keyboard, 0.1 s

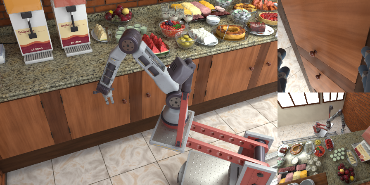R -228 1113 1422, -2 71 71, -20 -70 69, 126, tips 19 -74 147, 18 74 147, -18 74 146, -18 -74 147. Base. Camera 1883, 0 62 79, 100 1 0

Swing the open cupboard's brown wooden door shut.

esc
